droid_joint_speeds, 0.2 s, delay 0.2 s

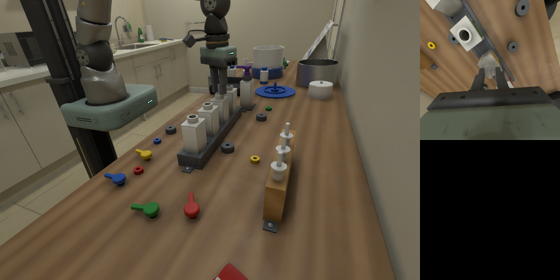R joints -3 21 -2 113 1 46 -59, 497 11 138, 0 0 -100, -86 50 0, 24. Torso joints 492. Base. Camera 727 -604 330, -36 80 -49, 93 37 -7

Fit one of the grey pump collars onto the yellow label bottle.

[0.05, -0.33, 0.07, 0.03, -0.02, 0.26, -0.27, 0.78, 0.000, 0.000, 0.000, 0.00]
